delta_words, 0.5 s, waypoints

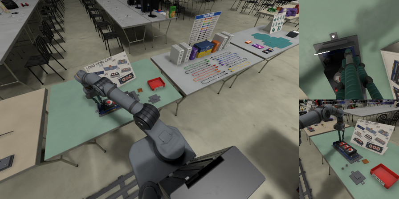R -445 741 513, 0 100 0, -85 0 53, 25. Base. Camera 799, 0 81 59, 100 0 0

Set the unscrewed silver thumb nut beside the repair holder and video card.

R down 9
